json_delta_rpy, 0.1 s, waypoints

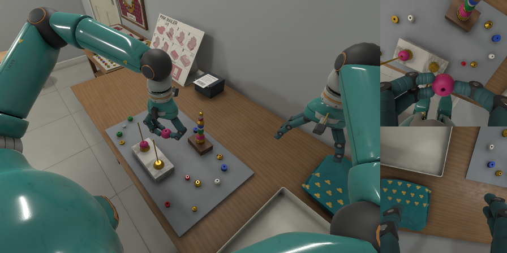R 595 -343 224, 0 1 -100, 0 100 1, 126, tips 0 -75 146, 12 74 147, -12 74 147. L 425 12 186, 0 0 -100, 15 -99 0, 25, tips 0 22 129, 12 -20 131, -12 -20 131. Base. Camera 135 -301 642, 56 43 -71, 59 -80 -2

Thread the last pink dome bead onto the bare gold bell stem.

{"right": {"position": {"x": -0.4, "y": 0.9, "z": 0.7}, "rotation": {"roll": -0.8, "pitch": -0.1, "yaw": 0.0}}, "left": {"position": {"x": -21.4, "y": 19.8, "z": 30.0}, "rotation": {"roll": 0.0, "pitch": 0.0, "yaw": 15.5}, "grip": 0.17, "thumb": {"thumb_x": 0.0, "thumb_y": -2.1, "thumb_z": -0.7}, "index": {"index_x": 0.0, "index_y": 1.8, "index_z": -0.5}, "middle": {"middle_x": 0.0, "middle_y": 1.8, "middle_z": -0.5}}, "base": {"forward": 0.0, "left": -0.6, "turn_left": 0.0}}
